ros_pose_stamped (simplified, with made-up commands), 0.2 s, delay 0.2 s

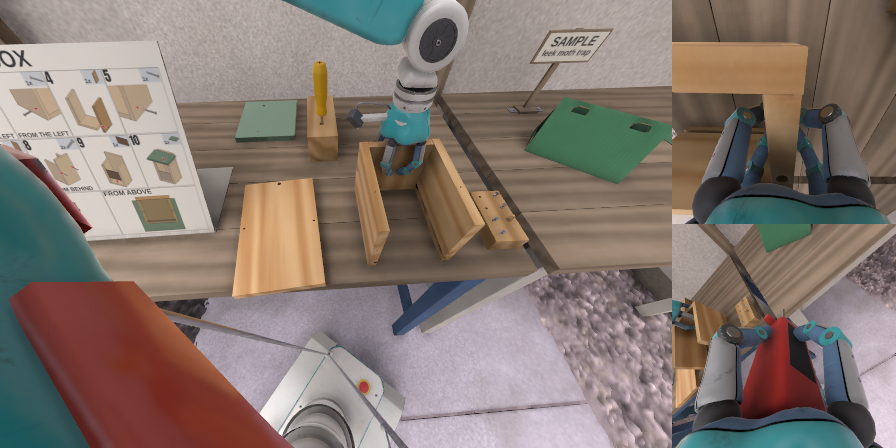R 378 -328 1022, 72 41 -56, -39 -43 -81, 34, tips 0 -24 122, 22 0 122, 0 23 122, -25 0 122. L 492 149 920, 0 0 -100, 9 100 0, 17, tips 0 16 120, 14 0 122, 0 -14 122, -17 0 122. Base. Head 35 55. Camera 135 41 1225, 47 33 -82, 57 -82 0
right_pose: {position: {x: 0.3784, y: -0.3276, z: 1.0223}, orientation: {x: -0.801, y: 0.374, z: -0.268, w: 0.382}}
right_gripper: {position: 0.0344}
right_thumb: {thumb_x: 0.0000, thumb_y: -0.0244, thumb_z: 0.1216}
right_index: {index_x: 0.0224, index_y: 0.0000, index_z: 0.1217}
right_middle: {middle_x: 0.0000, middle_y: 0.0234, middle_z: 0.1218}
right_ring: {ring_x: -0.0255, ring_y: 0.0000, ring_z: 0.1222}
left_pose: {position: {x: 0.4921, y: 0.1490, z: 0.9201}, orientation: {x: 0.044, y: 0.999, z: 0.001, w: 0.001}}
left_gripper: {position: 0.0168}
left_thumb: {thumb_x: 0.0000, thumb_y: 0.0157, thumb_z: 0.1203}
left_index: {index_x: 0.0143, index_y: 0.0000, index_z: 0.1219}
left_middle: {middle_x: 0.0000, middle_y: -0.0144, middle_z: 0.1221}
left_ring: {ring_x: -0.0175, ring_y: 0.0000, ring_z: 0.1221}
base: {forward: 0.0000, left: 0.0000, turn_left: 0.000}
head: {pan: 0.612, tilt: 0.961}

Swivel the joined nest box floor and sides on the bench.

right_pose: {position: {x: 0.3781, y: -0.3278, z: 1.0231}, orientation: {x: -0.801, y: 0.374, z: -0.268, w: 0.382}}
right_gripper: {position: 0.0195}
right_thumb: {thumb_x: 0.0000, thumb_y: 0.0145, thumb_z: 0.0898}
right_index: {index_x: -0.0246, index_y: 0.0000, index_z: 0.0726}
right_middle: {middle_x: 0.0000, middle_y: -0.0247, middle_z: 0.0727}
right_ring: {ring_x: 0.0245, ring_y: 0.0000, ring_z: 0.0721}
left_pose: {position: {x: 0.4922, y: 0.1485, z: 0.9153}, orientation: {x: 0.043, y: 0.999, z: 0.003, w: 0.001}}
left_gripper: {position: 0.0020}
left_thumb: {thumb_x: 0.0000, thumb_y: -0.0174, thumb_z: 0.0903}
left_index: {index_x: -0.0288, index_y: 0.0000, index_z: 0.0679}
left_middle: {middle_x: 0.0000, middle_y: 0.0297, middle_z: 0.0661}
left_ring: {ring_x: 0.0284, ring_y: 0.0000, ring_z: 0.0670}
